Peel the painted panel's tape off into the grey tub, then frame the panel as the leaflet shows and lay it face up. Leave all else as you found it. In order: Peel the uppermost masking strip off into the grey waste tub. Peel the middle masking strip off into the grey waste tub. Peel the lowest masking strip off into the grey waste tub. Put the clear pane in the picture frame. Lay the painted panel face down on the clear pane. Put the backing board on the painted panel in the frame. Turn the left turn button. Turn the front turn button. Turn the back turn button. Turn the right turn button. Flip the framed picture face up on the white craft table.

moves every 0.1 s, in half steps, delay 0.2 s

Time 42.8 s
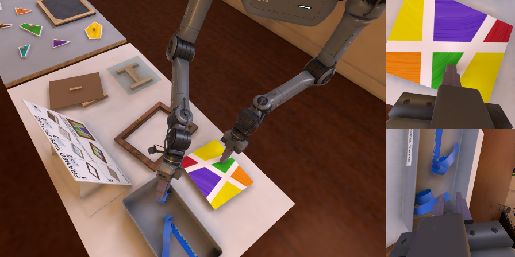C554 R484715333471569434472428437024e499652456 L545732380464587465430500571000e639663446

R500500500
hold
hold
hold
hold
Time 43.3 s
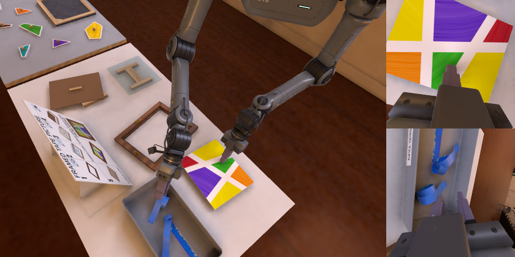C554 R484715333471569434472428437030e499652456 L545732380464587465430500571000e639663446

hold
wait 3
R506474515 L504478502
R513450528 L504448502
R514444532 L500432502
R513450526 L500440500
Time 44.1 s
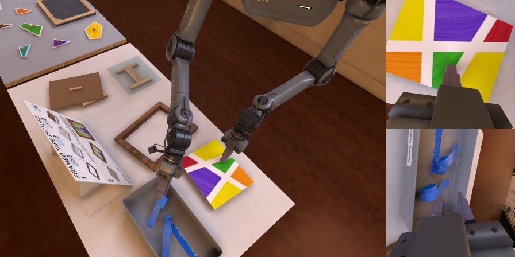C554 R484712334471569434472428437030e498652458 L546731380465587465429500571000e639663446

R508470515 L500464500
hold
R500500500 L500500500
hold
hold
